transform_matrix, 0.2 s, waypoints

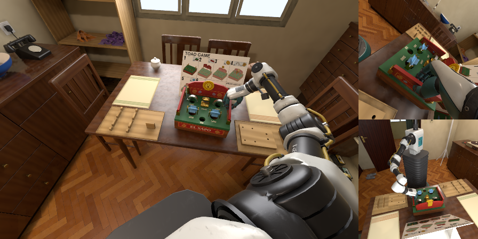R 410 -568 135, 3 0 -100, 60 80 2, 7, tips 14 35 124, 21 57 126, 4 56 126, -13 54 122, -28 55 108. Base. Head -30 48. Camera 75 -45 684, 55 -33 -77, -50 -87 1
matrix: -0.802 0.597 0.031 0.410 0.597 0.802 0.001 -0.568 -0.024 0.019 -1.000 0.135; gripper: 0.007; thumb: 0.014 0.035 0.124; index: 0.021 0.057 0.126; middle: 0.004 0.056 0.126; ring: -0.013 0.054 0.122; little: -0.028 0.055 0.108
base: 0.000 0.000 0.000
head: -0.523 0.840

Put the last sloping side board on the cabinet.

matrix: -0.801 0.596 0.054 0.409 0.597 0.802 0.008 -0.568 -0.038 0.039 -0.999 0.137; gripper: 0.000; thumb: 0.014 0.053 0.118; index: 0.020 0.048 0.123; middle: 0.004 0.053 0.125; ring: -0.013 0.050 0.120
head: -0.521 0.840
